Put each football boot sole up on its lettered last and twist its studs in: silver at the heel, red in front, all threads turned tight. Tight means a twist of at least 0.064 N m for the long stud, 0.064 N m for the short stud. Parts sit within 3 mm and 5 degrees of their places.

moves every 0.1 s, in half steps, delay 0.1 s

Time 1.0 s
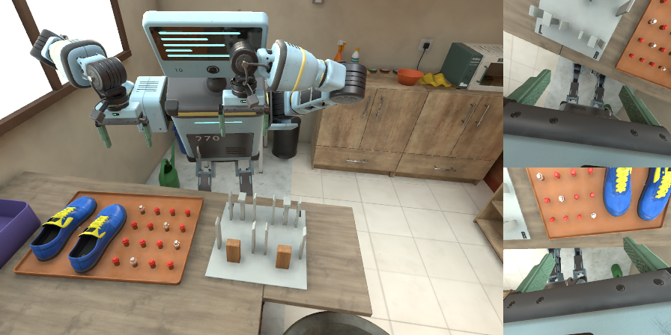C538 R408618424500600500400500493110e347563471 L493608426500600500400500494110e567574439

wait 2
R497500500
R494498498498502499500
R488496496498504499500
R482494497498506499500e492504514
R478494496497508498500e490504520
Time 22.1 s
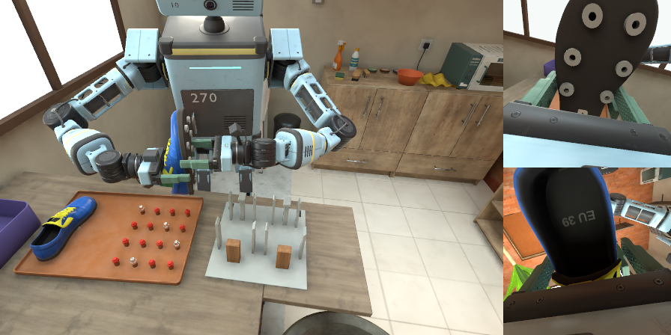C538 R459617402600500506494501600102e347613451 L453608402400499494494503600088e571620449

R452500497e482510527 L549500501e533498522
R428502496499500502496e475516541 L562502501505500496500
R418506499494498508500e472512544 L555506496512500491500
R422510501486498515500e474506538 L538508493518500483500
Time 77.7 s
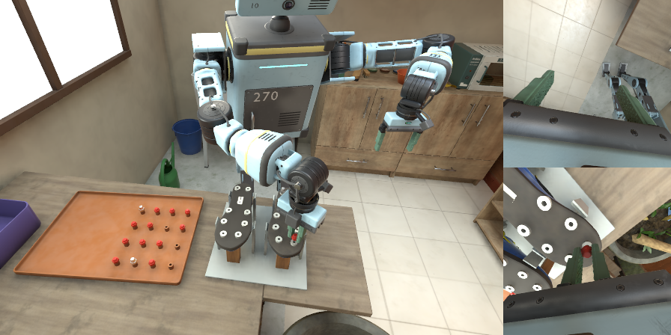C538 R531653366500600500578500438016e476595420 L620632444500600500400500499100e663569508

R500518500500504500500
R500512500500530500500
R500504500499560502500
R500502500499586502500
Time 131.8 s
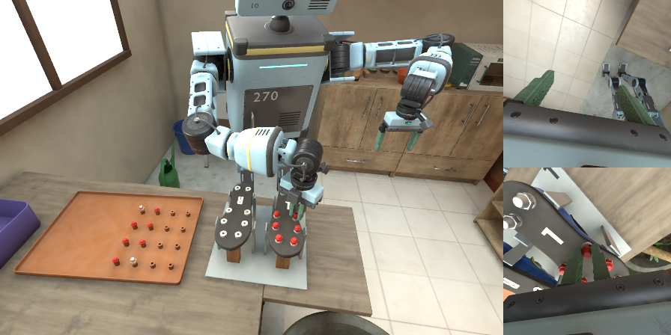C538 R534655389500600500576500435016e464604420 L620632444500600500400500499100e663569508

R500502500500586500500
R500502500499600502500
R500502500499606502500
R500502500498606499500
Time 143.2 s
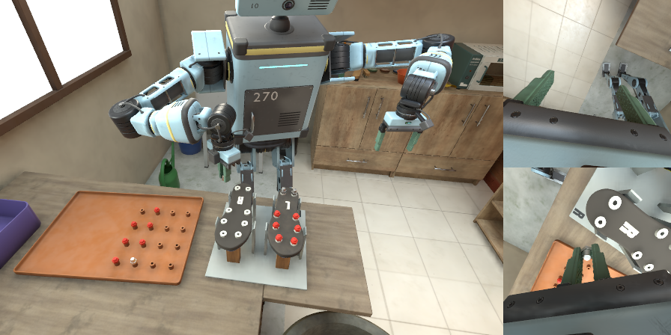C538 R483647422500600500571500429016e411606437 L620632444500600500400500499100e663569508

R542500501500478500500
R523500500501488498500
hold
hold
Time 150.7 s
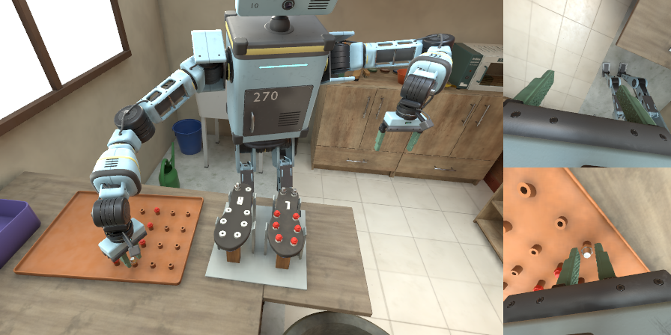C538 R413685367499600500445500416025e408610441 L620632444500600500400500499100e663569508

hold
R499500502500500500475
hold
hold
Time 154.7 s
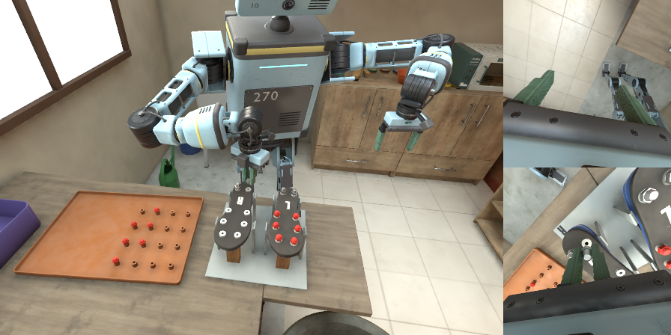C538 R498650420500600500582500443016e423606430 L620632444500600500400500499100e663569508

R498524499
R500520500
R500518500500504500500
R499510502500530500500
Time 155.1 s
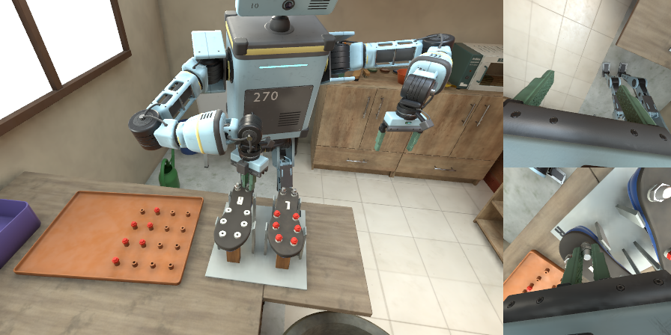C538 R498655419500600500582500442016e423608430 L620632444500600500400500499100e663569508

R499504502500562500500
R500502500498586499500
R500502500500600500500
R500502500500604500500e503510502
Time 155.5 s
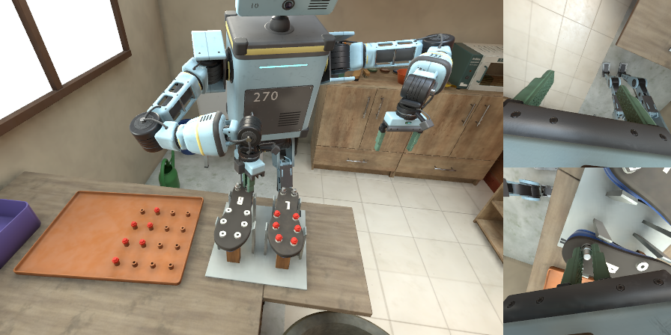C538 R498655419500600500534500406016e423611432 L620632444500600500400500499100e663569508

R500502500499606502500
R500500500499608502500
R500500500498608499500
R500500500498606499500
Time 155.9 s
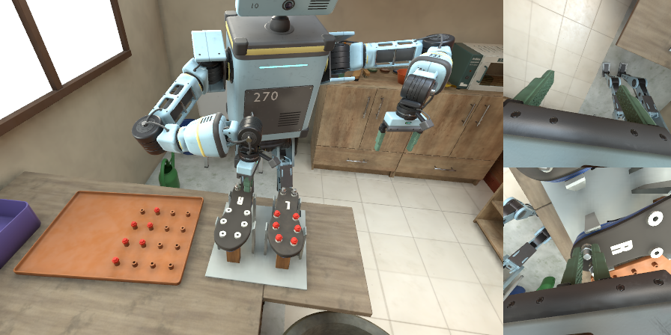C538 R498655419500600500454500411016e423614432 L620632444500600500400500499100e663569508

R500500500500606500500
R500500500500606500500
R500500500499606502500e503510502
R500500500499600502500e496482492
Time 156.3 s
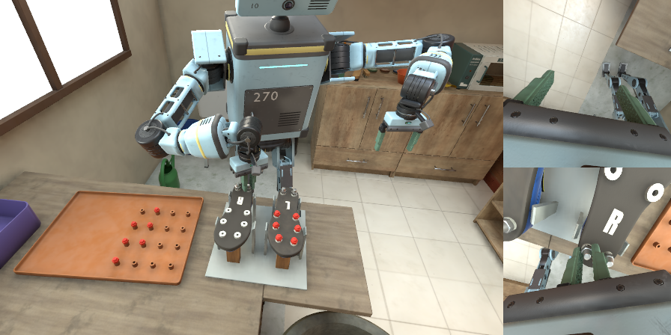C538 R498656419500600500402500481016e424618434 L620632444500600500400500499100e663569508

R500500500499592502500e493470490
R498500499498580499500e494482495
R498500499498568499500e494482495
R500500500500552500500
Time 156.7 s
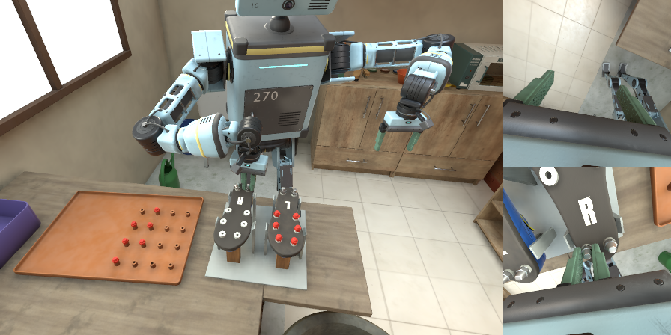C538 R498656419500600500406500533016e423613432 L620632444500600500400500499100e663569508

R500498500500536500500
R500500500499520502500
hold
R500500500500502500500
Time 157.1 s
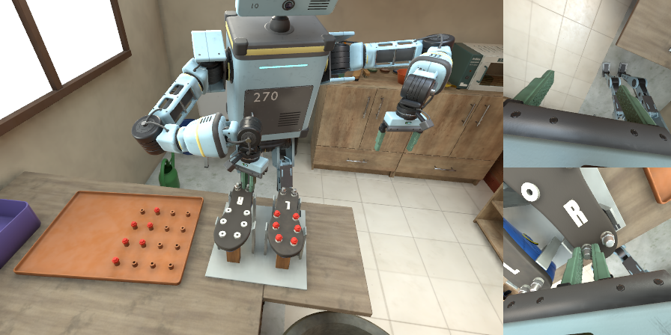C538 R498656419500600500413500549016e423613432 L620632444500600500400500499100e663569508

hold
R500500500500502500510
R500500500500500500509
hold
hold
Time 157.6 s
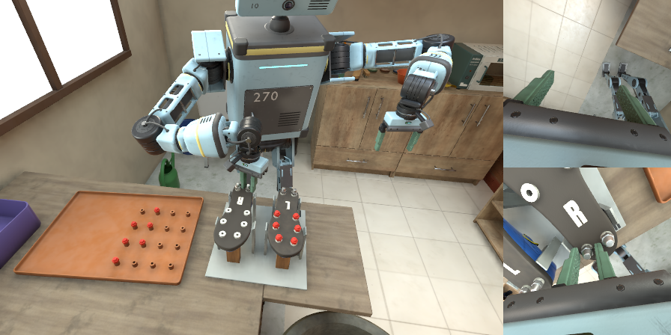C538 R498656419500600500413500549025e423613432 L620632444500600500400500499100e663569508

R498494499
R489474494500498500500
R477454488500492500500e479454494
R452458477500480500500e456438505
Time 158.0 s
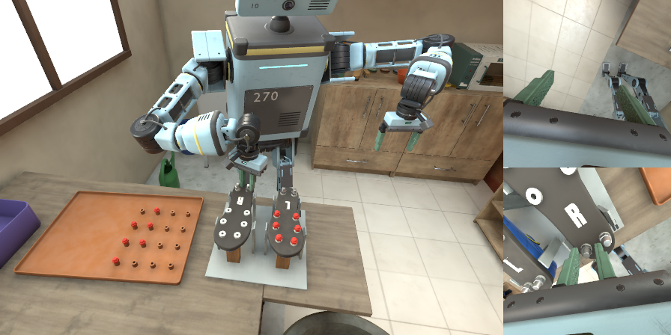C538 R494649417500600500410500545025e421609431 L620632444500600500400500499100e663569508

R429472465500468500500e442452521
R418488459503464500500
R415496457503464500500
R415500457500464500500
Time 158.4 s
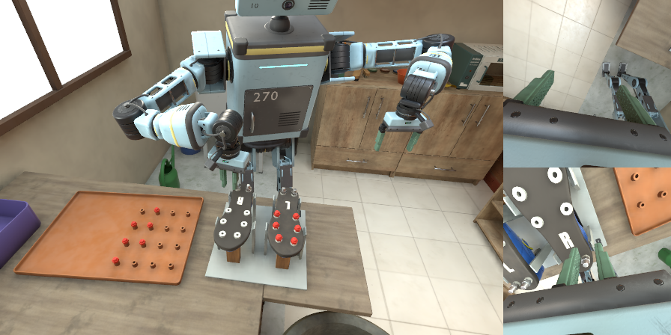C538 R479646409500600500403500522025e408601438 L620632444500600500400500499100e663569508

R417502458500462500500
R417506458500462500500
R415514457500464500500
R417522458500464500500
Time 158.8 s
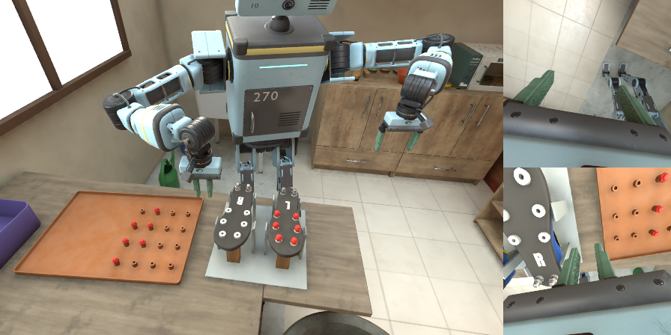C538 R460648399500600500400500494025e399598446 L620632444500600500400500499100e663569508

R415528460502462501500
R415532460500462500500
R417534458500464500500
R417536458499464502500
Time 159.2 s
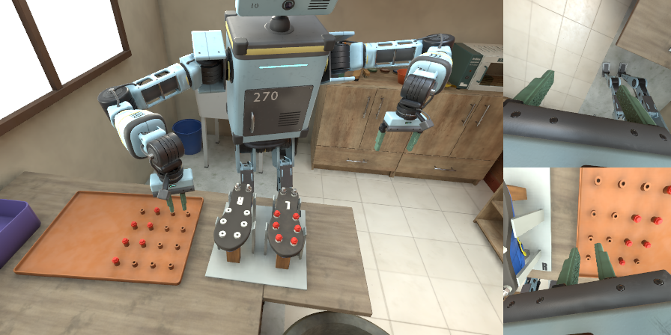C538 R442655390500600500406501467025e394598451 L620632444500600500400500499100e663569508

R417534458499462502500
R415534460500462500500
R417534458500464500500
R418534459500464500500
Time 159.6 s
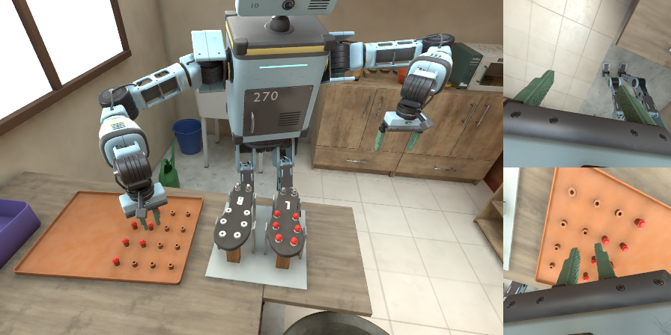C538 R423663380500600500419500442025e394599451 L620632444500600500400500499100e663569508

R418536459500462500500
R421540459500464500500
R427542461500468500500
R440540470500472500500
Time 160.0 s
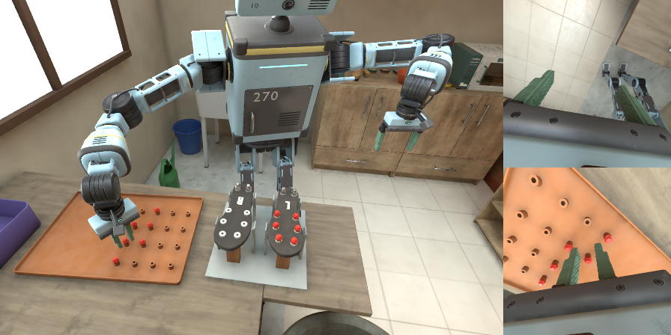C538 R405671371500600500437500422025e399602447 L620632444500600500400500499100e663569508

R455532477499478502500
R476518485499488502500
R495504494
hold
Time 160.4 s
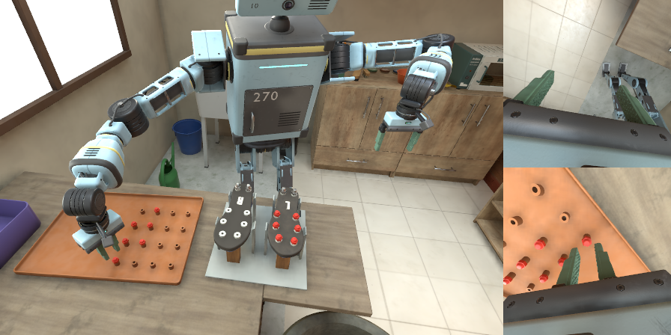C538 R399676368500600500445500416025e403605443 L620632444500600500400500499100e663569508

hold
R500522500
R500542500
R503544500
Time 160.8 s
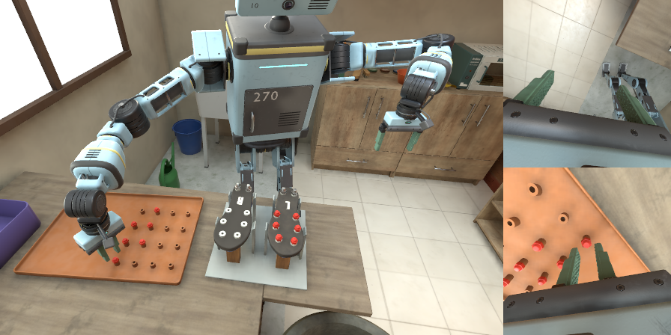C538 R399680368500600500445500416025e405607442 L620632444500600500400500499100e663569508

R501532498
R500518500
hold
R500500500
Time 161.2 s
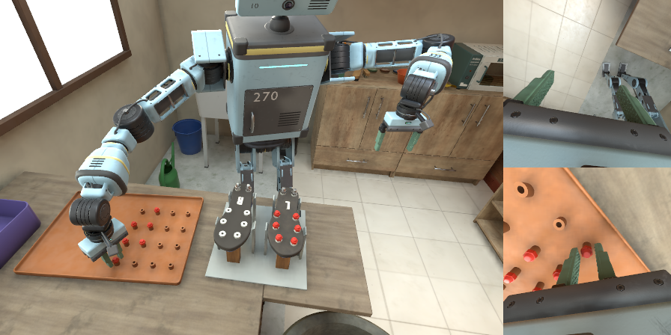C538 R399685368500600500445500416025e407609442 L620632444500600500400500499100e663569508

R500500500500500500475
hold
hold
hold
R502496501
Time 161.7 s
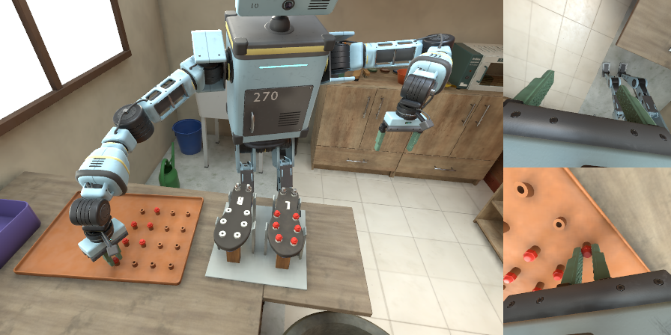C538 R399685368500600500445500416016e407609442 L620632444500600500400500499100e663569508

R507470500500498500500e486478505
R514442501500494500500e477466508
R536430502501482498500e474468511
R558436503501470498500
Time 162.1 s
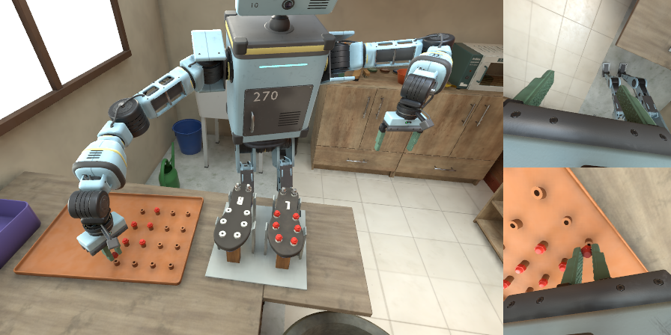C538 R403674368500600500451500413016e402603444 L620632444500600500400500499100e663568508

R568446503500464500500
R568456503500464500500
R569468504503464500500
R570470503501464498500
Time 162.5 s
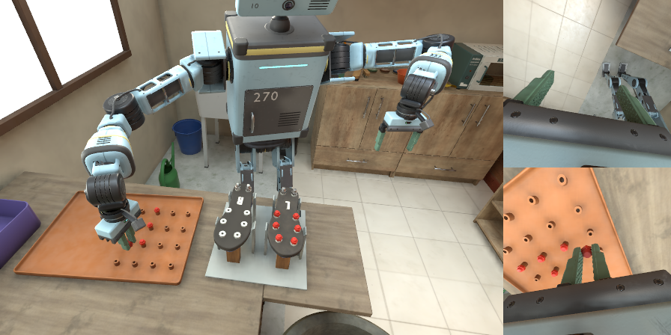C538 R418664369499600500477500403016e401600444 L620632444500600500400500499100e663569508

R570470503501466498500
R569470504501466498500
R569470504501464498500
R568470503500464500500
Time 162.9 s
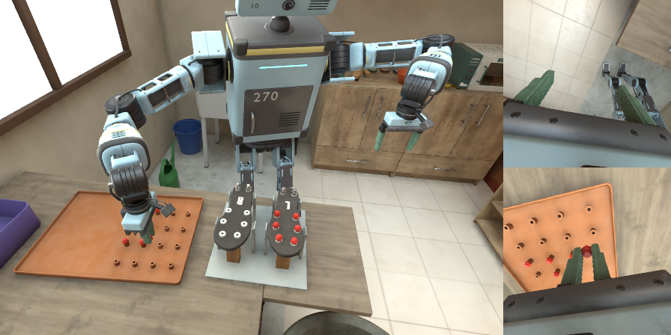C538 R436656370500600500508500400016e403599441 L620632444500600500400500499100e663569508

R568470503500464500500e520488480
R569470504501464498500
R570470503501466498500
R569474504502466501500
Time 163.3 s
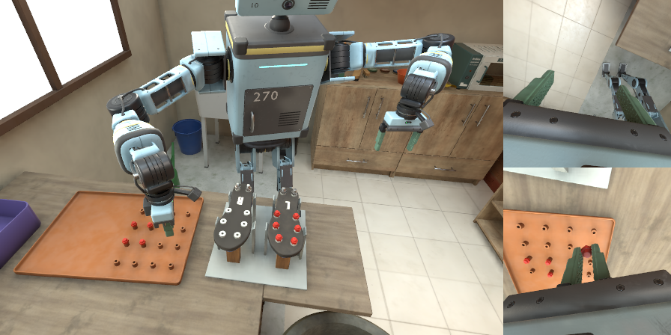C538 R449651371500600500531500405016e408597437 L620632444500600500400500499100e663568508

R569476504500464500500
R569482504501464498500
R569490504501466498500
R569496504500466500500
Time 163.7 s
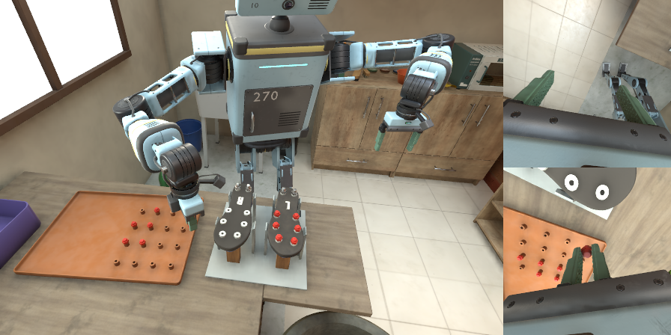C538 R466647373500600500558500419016e415597432 L620632444500600500400500499100e663568508

R571500505500464500500
R569500504500466500500
R555500503500472500500e532496481
R538500503500480500500
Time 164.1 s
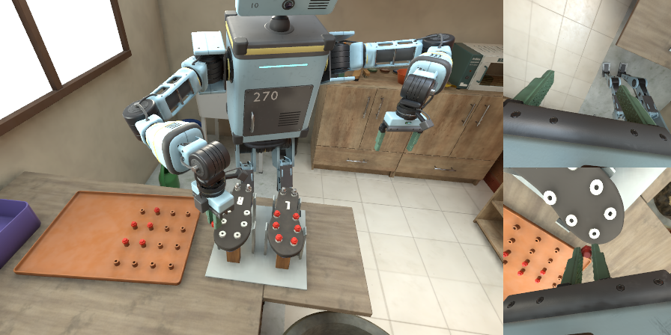C538 R480647374499600500576501435016e424598427 L620632444500600500400500499100e663569508

R520500500501488498500
R508500499
hold
hold
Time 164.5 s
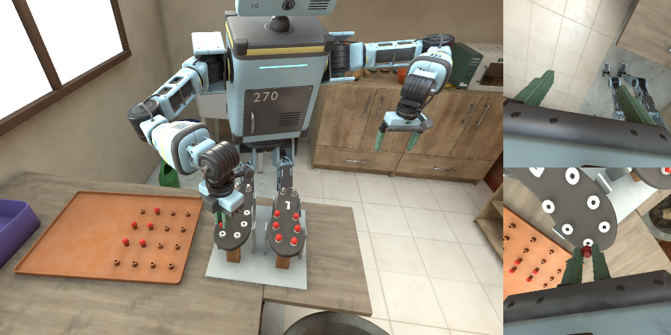C538 R482647374500600500578500438016e426598426 L620632444500600500400500499100e663569508

hold
R497516498
R496530495
R498532496
R498522499497498500500
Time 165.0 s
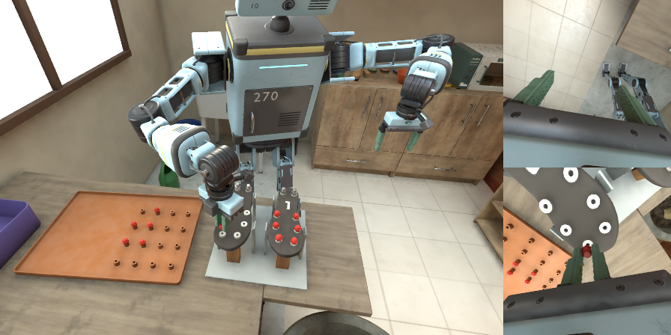C538 R481652373500600501578500438016e426600426 L620632444500600500400500499100e663569508

R500518500
R500516500500506500500
R500512500500532500500
R500504500500560500500
